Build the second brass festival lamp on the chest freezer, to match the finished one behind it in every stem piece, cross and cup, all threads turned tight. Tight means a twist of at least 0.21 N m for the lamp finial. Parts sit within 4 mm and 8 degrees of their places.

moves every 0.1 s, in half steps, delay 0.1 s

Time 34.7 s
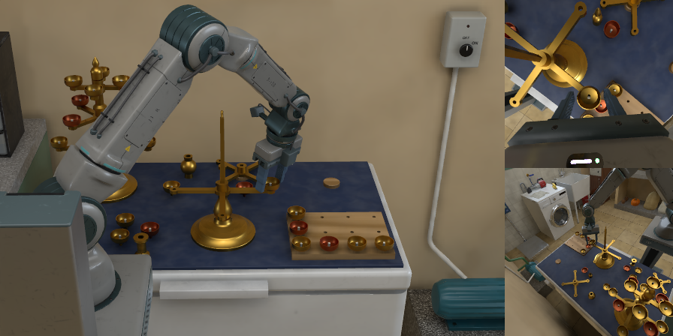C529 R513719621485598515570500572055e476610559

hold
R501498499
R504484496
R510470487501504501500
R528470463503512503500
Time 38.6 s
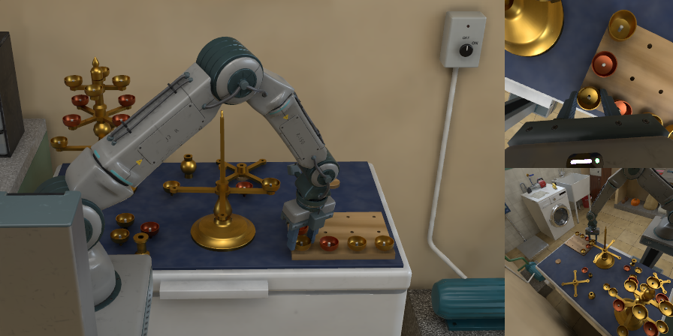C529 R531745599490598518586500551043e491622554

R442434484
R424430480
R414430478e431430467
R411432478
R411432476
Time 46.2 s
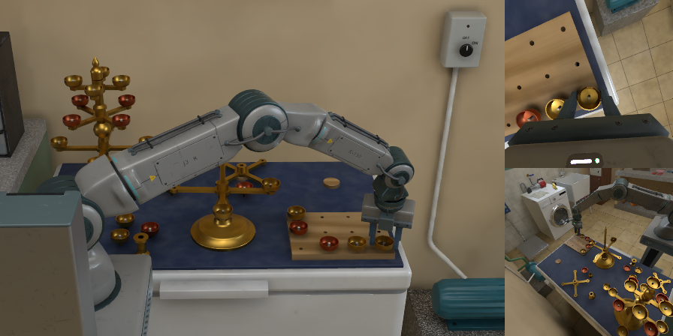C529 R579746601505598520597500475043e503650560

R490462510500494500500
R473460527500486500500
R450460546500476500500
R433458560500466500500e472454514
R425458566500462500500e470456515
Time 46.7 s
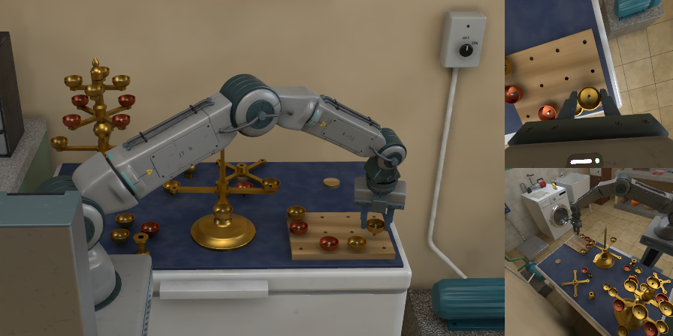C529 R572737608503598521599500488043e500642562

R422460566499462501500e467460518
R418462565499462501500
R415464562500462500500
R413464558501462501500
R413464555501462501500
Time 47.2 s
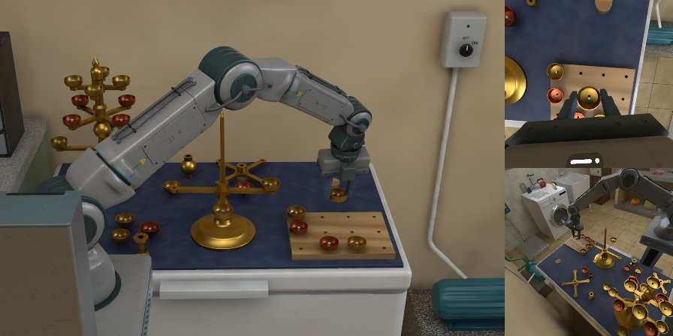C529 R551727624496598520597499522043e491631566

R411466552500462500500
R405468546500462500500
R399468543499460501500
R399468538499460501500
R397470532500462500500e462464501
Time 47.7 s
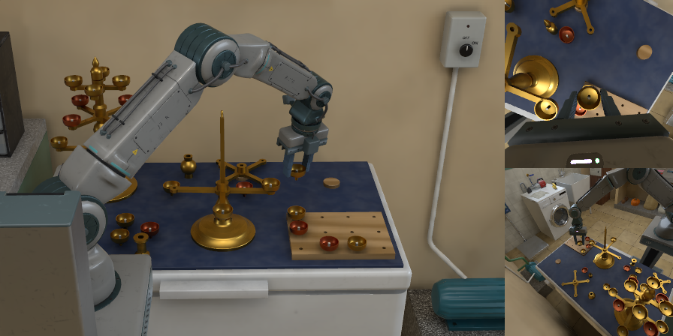C529 R526718637489598517583500555043e480622570

R395470528500462500500e463466497
R394470524500462500500
R392470522499462501500
R402472518499466501500
R421476514500472500500
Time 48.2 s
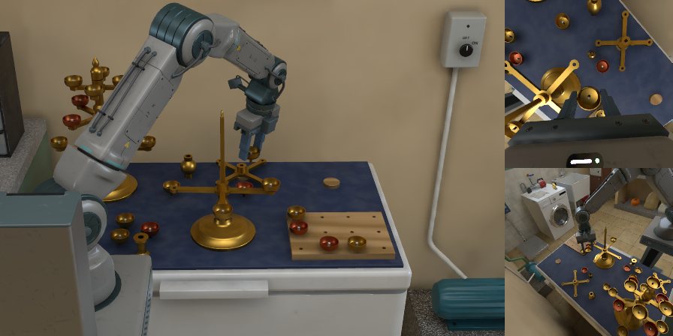C529 R498710644484598512560500580043e469612570

R443484508501480501500
R466490505500488503500
R486494503
R496498501500498500500
hold
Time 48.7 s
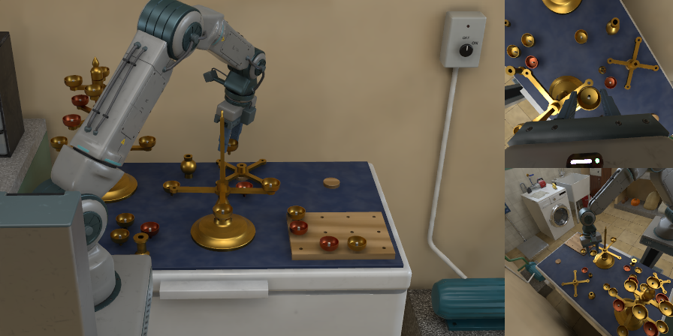C529 R488707646482598510549500587043e464609571

hold
hold
hold
R487514507
R476530513
R476540513
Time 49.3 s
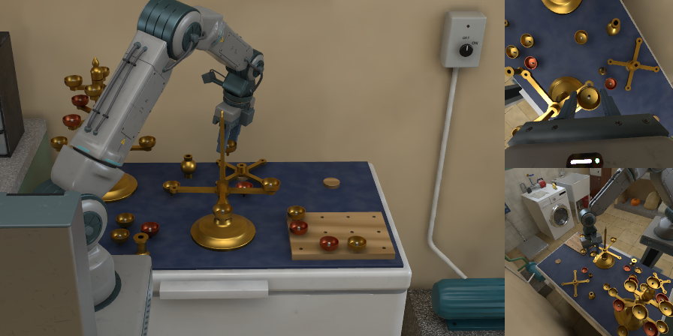C529 R486709646482598510549500587043e464609571

R487542507
R496538501
R500530500
R500516500
hold
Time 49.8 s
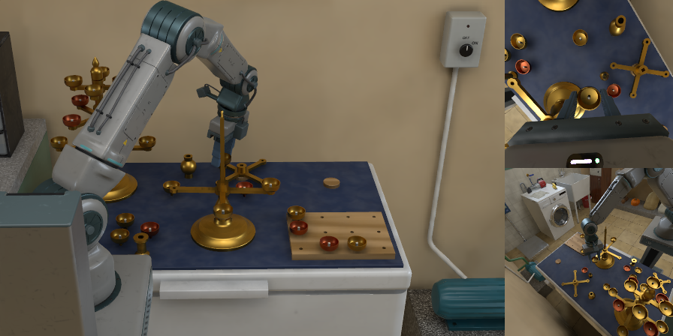C529 R484719648482598510549500587043e465613575

R501500499
hold
hold
hold
R500500500500500500512
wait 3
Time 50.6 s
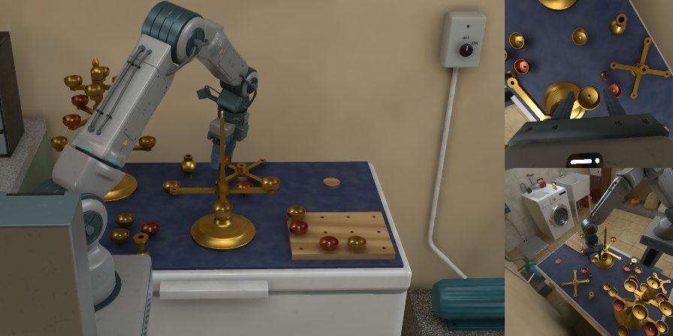C529 R484719648482598510549500587055e465613575

R500492500
R499478501
R483484508e494494497
R455508522e490504513
R433534535
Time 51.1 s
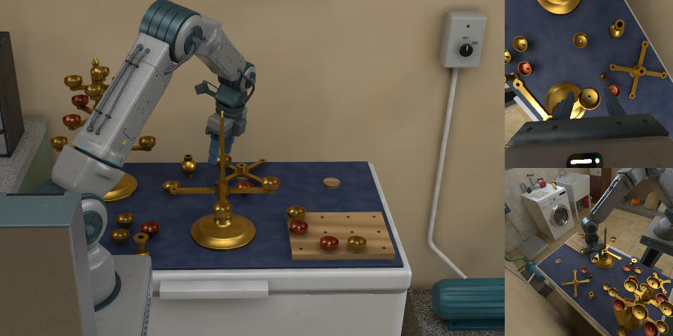C529 R481717649482598510549500587055e464612575

R419546541
R416552538
R415556534
R424552525
R438540517
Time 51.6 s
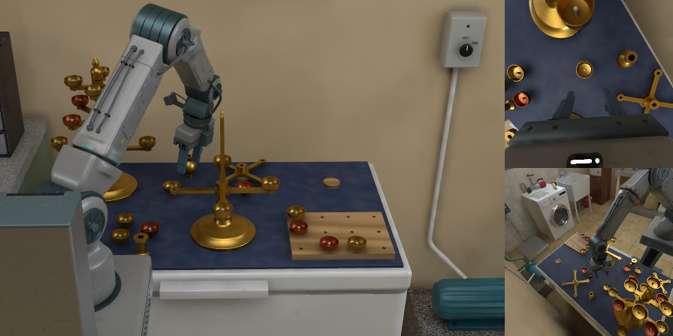C529 R460730659482598510549500587055e458617585

R459524510
R477512506
R490506504
R496502501
hold
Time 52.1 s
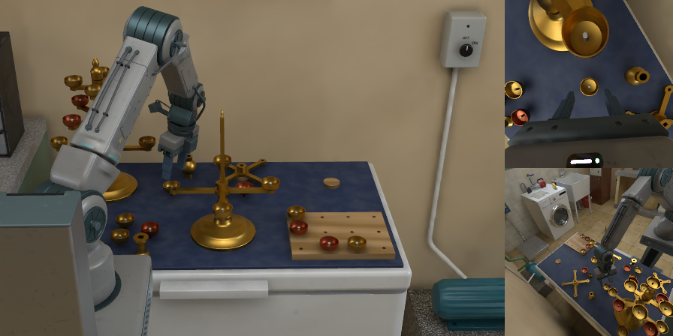C529 R452735661482598510549500587055e454620590

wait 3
R497514503
R494530506
R491544506
R491548506
R493542504
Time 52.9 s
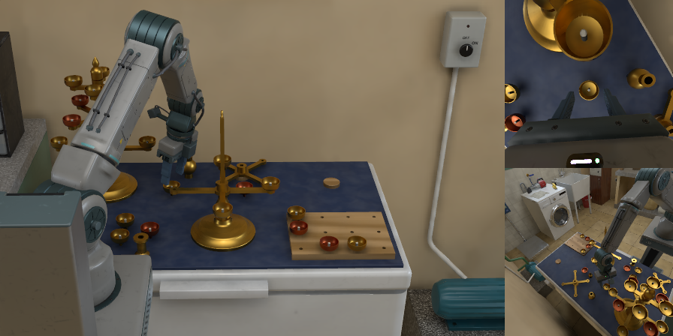C529 R451740662482598510549500587055e454623592

R493532504
R496516501e510510504
Re510504499
hold
hold
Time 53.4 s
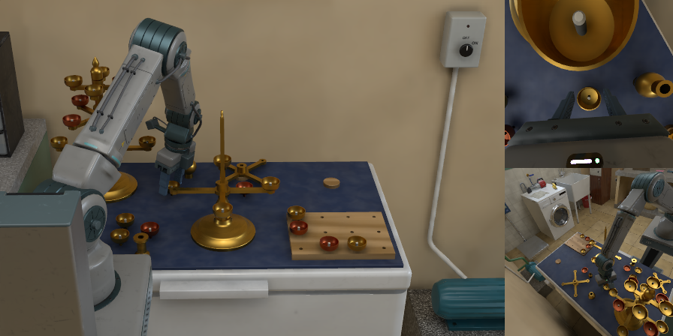C529 R450747663482598510549500587055e455627595

R500498500500500500460
R500500500500500500460
R500500500500500500460
R500500500500500500490
R500496500500500500490
R500480500500500500490
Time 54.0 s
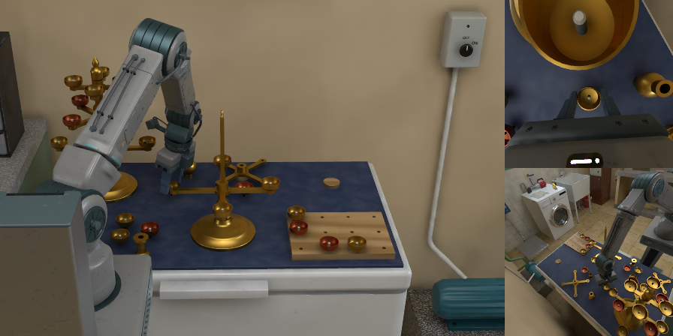C529 R450747663482598510549500587043e455627595

R500458497
R500432483500504500500
R500414466500510500500
R497410446500516500500
R496416431499520501500
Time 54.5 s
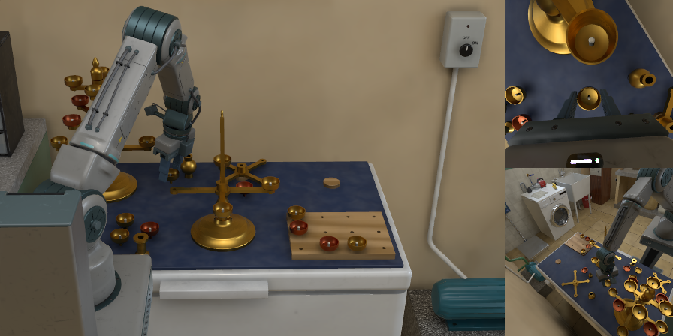C529 R450734659483598511552499586043e453618588

R496424419499524501500
R498432412499526501500
R500438407499528499500
R503446404499530499500
R516456402497532500500
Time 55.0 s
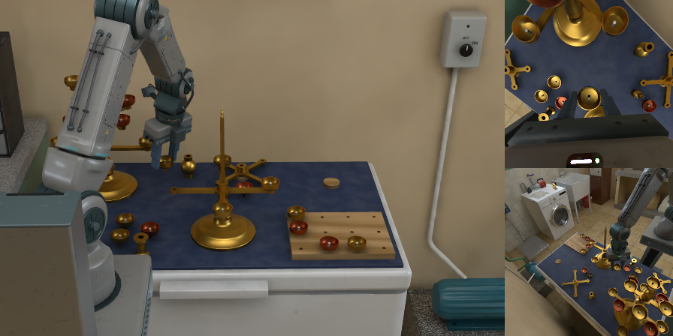C529 R449715638485598515569499572043e444598567

R532468407499532501500
R543482427499526501500
R546494446500518500500
R533500470499510499500
R518502487499506499500
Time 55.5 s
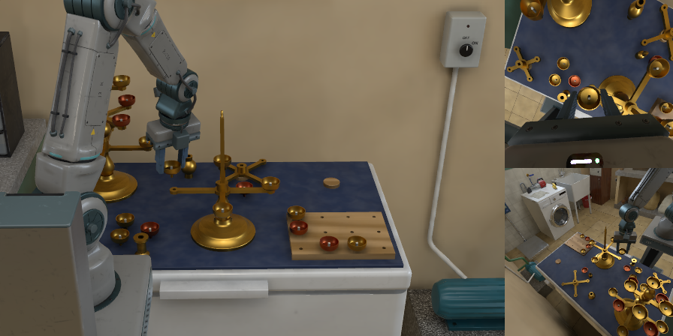C529 R457708617489598518585500553043e438589549

R507500496
R503500500
hold
hold
hold
R494510508
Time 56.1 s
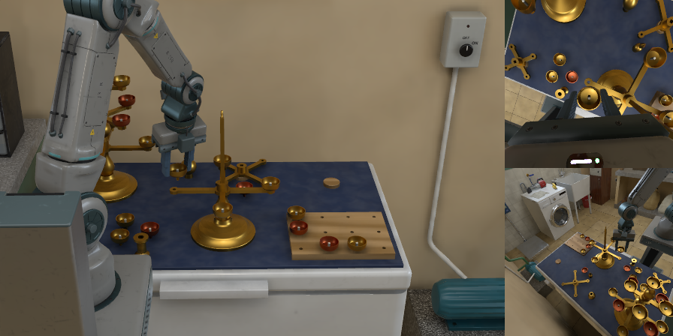C529 R460708615490598518586500551043e438589549

R490520516e518508518
R487532521e522514528
R491538520
R493536513
R497530503
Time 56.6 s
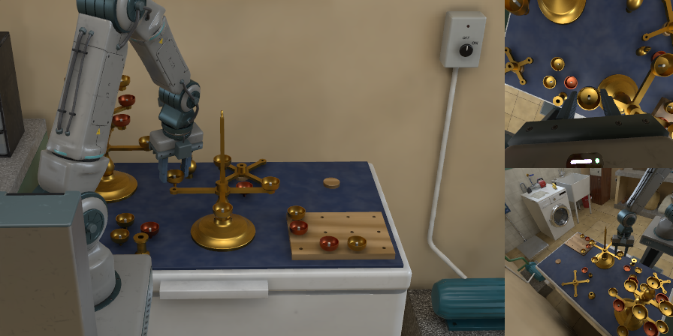C529 R457715620490598517586500551043e442591554

R500524497
R501520499
R500512500
hold
hold
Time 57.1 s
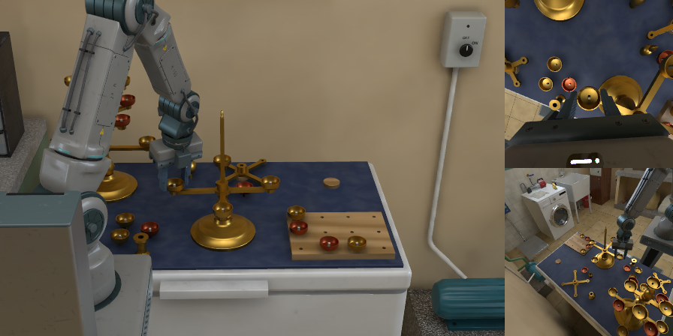C529 R457720620490598518586500551043e445594558

R500502500500500500512
hold
hold
hold
R500490500501500501500
R497474500
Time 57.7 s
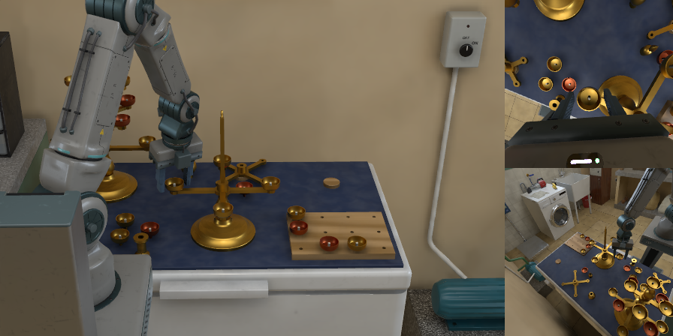C529 R457720620490598518586500551055e445594559

R484462518507502504500
R462458552516502510500
R456468586521502513500
R467484606523502514500
R491504613521502513500
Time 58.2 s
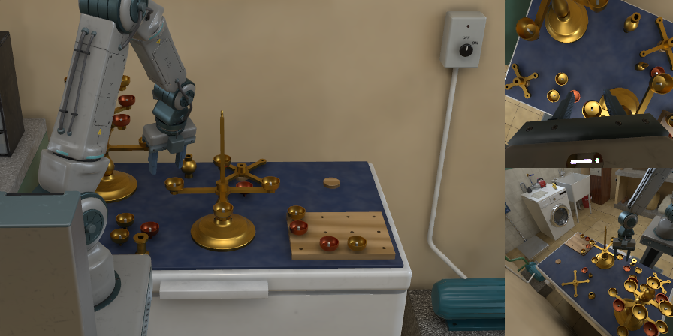C529 R451712629485595527587500550055e443592556

R518522612518502510500
R536534608516500510500
R545540602514498509500e576570560
R545542599516498507500e575576556
R543544601516498507500e570584551
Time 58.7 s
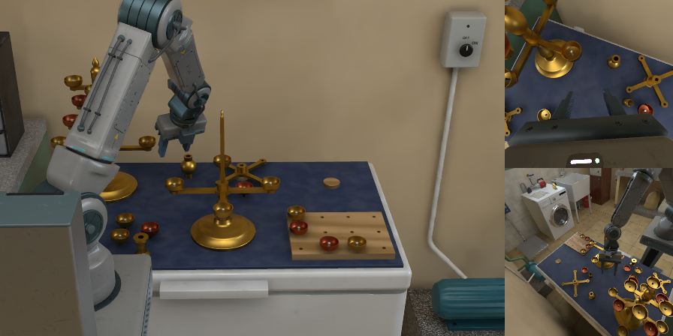C529 R455717658476588541587501550055e458605571

R535542595517498509500e562584548
R524536584517500509500e552576538
R512524561513500507500
R504514535508500506500
R501508516
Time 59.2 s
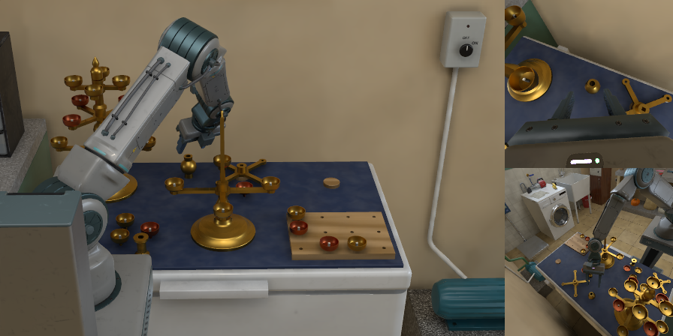C529 R463726680469580551586500551055e471624582

hold
hold
R500500500
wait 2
R497512508501500499491
R491526517
